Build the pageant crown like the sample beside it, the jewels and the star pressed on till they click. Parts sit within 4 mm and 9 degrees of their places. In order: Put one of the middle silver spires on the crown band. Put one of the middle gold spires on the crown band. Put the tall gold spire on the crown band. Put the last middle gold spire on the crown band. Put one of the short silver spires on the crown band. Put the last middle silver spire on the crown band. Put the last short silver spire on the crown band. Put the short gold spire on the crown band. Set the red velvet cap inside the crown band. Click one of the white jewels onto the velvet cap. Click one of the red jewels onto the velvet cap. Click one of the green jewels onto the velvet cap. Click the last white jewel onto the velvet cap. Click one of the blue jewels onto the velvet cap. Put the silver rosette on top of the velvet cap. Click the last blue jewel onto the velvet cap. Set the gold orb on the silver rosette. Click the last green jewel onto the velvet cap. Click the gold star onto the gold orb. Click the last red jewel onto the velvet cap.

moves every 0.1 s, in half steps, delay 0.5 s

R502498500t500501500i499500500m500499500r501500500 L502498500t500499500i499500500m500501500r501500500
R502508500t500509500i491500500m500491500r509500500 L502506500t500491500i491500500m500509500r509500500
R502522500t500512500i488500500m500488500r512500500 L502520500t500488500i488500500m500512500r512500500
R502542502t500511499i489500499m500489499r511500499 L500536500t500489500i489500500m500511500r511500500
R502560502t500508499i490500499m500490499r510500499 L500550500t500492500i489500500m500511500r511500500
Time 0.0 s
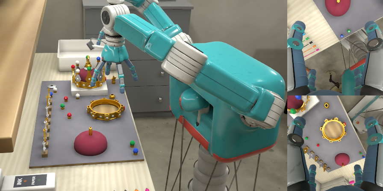C526 R474622624500600499538500407126t500427623i572500623m500572623r428500623e505595684 L479625531500600501462499592126t500573623i573500623m500427623r427500623e528585478

R502564500t500506500i489500500m500489500r511500500 L502556500t500494500i489500500m500511500r511500500
R502558500t500505500i488500500m500488500r512500500 L502550502t500495500i489500500m500511500r511500500
R502544500t500505500i488500500m500488500r512500500 L502538500t500495500i489500500m500511500r511500500
R502530502t500506500i488500500m500488500r512500500 L502526500498500500500t500494500i489500500m500511500r511500500
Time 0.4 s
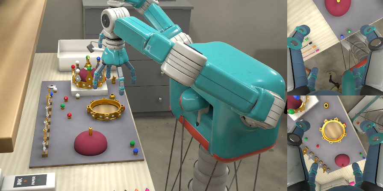C526 R474628624500600500538500407108t500439623i561500623m500561623r439500623e506597685 L479630531500600501462499592109t500561623i561500624m500439624r439500623e527587477

R502516500t500508500i488500500m500488500r512500500 L502514500t500492500i489500500m500511500r511500500
R502504500t500509500i488500500m500488500r512500500 Lt500491500i488500500m500512500r512500500
Rt500509500i488500500m500488500r512500500 Lt500491500i488500500m500512500r512500500
Rt500511500i489500500m500489500r511500500 Lt500491500i487500500m500513500r513500500
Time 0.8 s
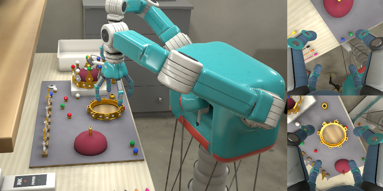C526 R474640624500600500538500407091t500446623i549500623m500549623r451500623e507600687 L479640531500600501462499592091t500555624i550500624m500450624r450500623e525591475

Rt500512500i495500500m500495500r505500500 Lt500488500i494500500m500506500r506500500
Rt500512500i496500500m500496500r504500500 Lt500487499i495500499m500505499r505500499
Rt500504500 Lt500495499i496500499m500504499r503500499
R502496500t500506498i486500496m500486496r514500496 L502494500t500493497i485500495m500515495r515500495
